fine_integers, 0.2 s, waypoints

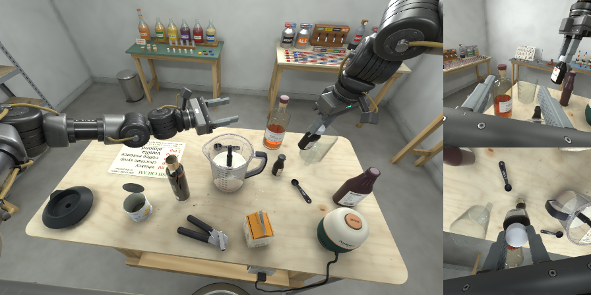R 560 -237 315, 14 11 -98, -50 87 2, 30. L 618 23 315, 42 -91 -3, -89 -41 -19, 68. Base. Head 5 49. Camera 128 7 692, 66 6 -75, 9 -100 0
56039,-23726,31494,-7673,28798,1011,3030,61801,2297,31547,14916,-11648,16318,6766,0,0,0,861,8490

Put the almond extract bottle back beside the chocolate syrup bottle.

55955,-29053,28481,-9168,28620,948,2246,61814,2283,31577,14918,-11646,16321,6766,2,0,-5,861,8487
